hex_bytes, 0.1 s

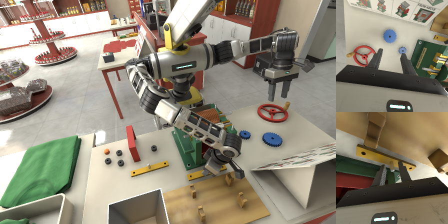R 95 630 378, -28 94 19, -58 0 -82, 34. L 409 428 565, 5 98 -20, -97 0 -25, 50. Base. Camera 661, -7 63 77, 99 11 0

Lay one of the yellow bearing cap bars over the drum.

800800800800800800B108008008008008008008B8800800800
